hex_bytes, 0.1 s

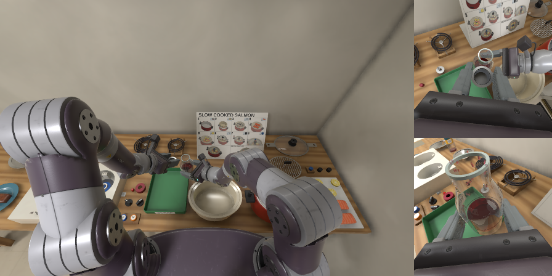R -97 734 444, -75 46 48, 54 0 84, 69. L -147 586 395, 42 70 58, 80 1 -59, 40. Base. Head 0 49. Camera 898, 0 75 66, 100 0 0

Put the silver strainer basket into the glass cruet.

8008008008008008006088008008008008008009AE800800800800800
